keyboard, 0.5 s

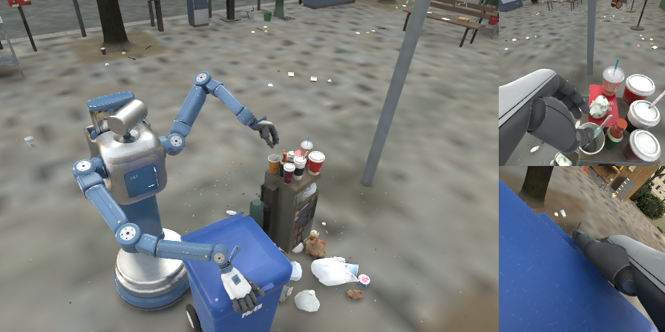R -3 1537 905, 2 100 -3, 67 -4 -74, 0, tips 92 136 113, 32 105 144, 7 107 152, -18 99 145, -44 88 125. L 178 1178 1756, 43 86 -29, -45 -7 -89, 29, tips 21 -41 176, 33 -92 178, 9 -92 178, -14 -57 94, -30 -55 85. Camera 2369, 1 61 79, 100 -2 0

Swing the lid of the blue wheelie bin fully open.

R> a9 r110 w13 q1 index -1 -3 -1 L> a1 w1
